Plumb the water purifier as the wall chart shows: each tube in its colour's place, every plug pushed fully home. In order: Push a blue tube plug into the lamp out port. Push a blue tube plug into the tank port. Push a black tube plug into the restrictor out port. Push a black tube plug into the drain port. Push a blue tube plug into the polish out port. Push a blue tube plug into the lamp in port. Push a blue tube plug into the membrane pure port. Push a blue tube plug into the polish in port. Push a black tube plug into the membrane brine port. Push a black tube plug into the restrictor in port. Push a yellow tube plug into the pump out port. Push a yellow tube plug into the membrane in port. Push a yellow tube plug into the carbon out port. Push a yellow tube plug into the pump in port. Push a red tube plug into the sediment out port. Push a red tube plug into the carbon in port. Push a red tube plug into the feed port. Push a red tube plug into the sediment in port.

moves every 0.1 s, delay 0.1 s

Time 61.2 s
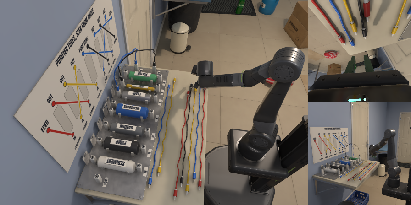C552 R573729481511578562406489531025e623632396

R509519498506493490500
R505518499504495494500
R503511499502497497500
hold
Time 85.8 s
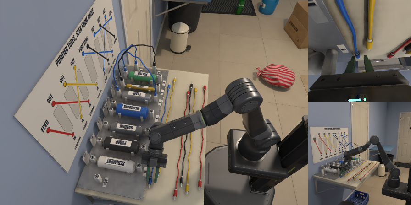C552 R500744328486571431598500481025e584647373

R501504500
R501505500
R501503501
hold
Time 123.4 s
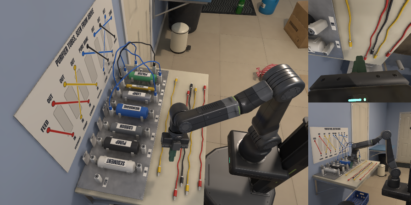C552 R522725345488588454599514501004e613633376

R525504472486506496500
R523510474486506495500
R518519480486506495500
R511523487489505496500
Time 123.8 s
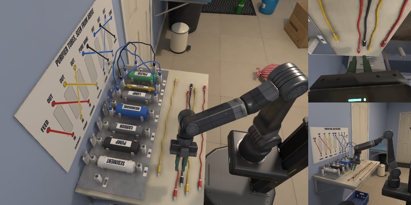C552 R531728333489579439599506490018e617632376

R505521495493503497500
R502514499496502499500
R501506500
R501501500500500500500
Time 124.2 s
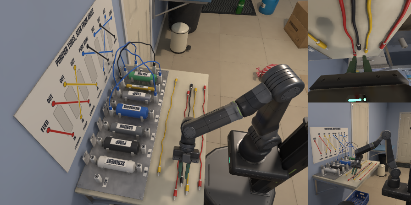C552 R534737330488571431599500484018e612634376

hold
hold
R501508500500499500500
R501516499501498499500
R500516499
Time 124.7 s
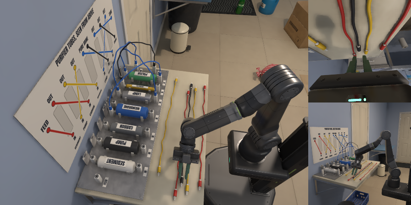C552 R534739330489571431599500484018e611634376

R501511500
R503505500
R504501500
R503501500
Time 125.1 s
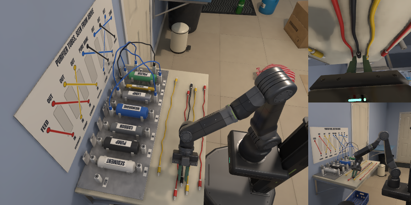C552 R534744329490572432599500485018e607635375

R502502500
R502505500
R501505500
R500503501
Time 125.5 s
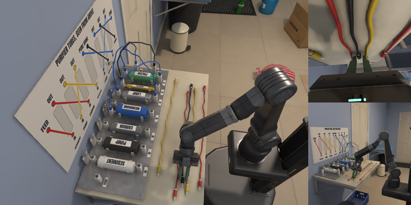C552 R535745329490572432599500485018e607636374

hold
hold
R501499500500500501482
hold
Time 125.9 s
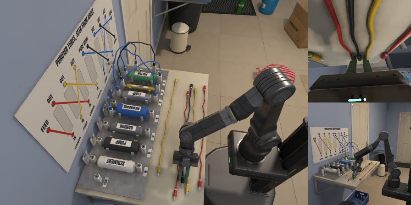C552 R535746329490572431599499485018e606636374

hold
hold
R501497500
R500486501501499500500
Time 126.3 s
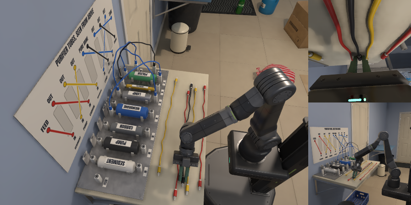C552 R535746329490572432599500485013e606636374

R499473503503498501500
R495463508508496503500
R491460513513493505500
R483464521516492506500
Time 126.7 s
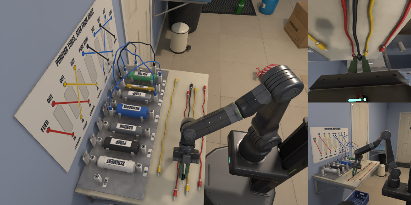C552 R534736331490576436599503489013e613633375

R475472528516492506500
R469482533515492506500
R467489536515492506500
R466492538516492506500
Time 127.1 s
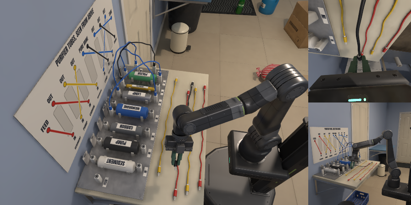C552 R524723342490588454599513503013e614633376

R466492537516492506500
R465491537516492506500
R465490538516492506500
R466490538516491506500
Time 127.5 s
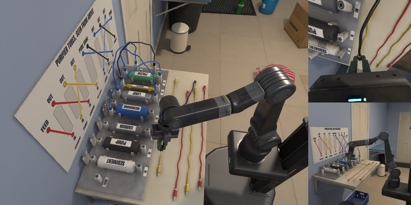C552 R508719359487596474596518519013e605636375

R466490538516491507500
R465490537516492507500
R466490537516492506500
R466492539516492506500
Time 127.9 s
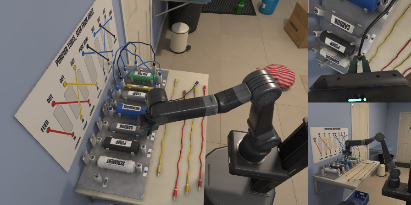C552 R493715375480598496591520536013e596640375

R466493540515492507500
R466495540515491507500
R467497540516491507500
R468500540516492507500
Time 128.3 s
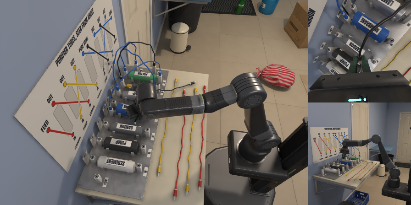C552 R477712393471594515584518551013e586645377

R468502541516492506500
R469505542516491506500
R470508542516491507500
R472509539515492507500
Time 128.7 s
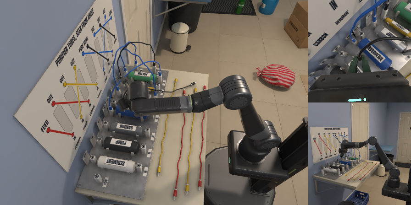C552 R463712411460586532575511565013e577651380

R474510536514493506500
R477511531512493505500
R482512525510495504500
R488512518
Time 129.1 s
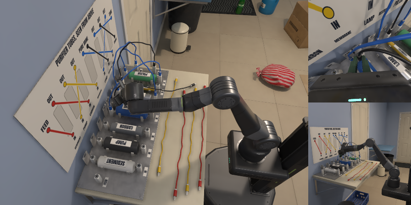C552 R451717427449574544567502574013e570656385

R492510512502499501500
R496506506
R499502502
hold
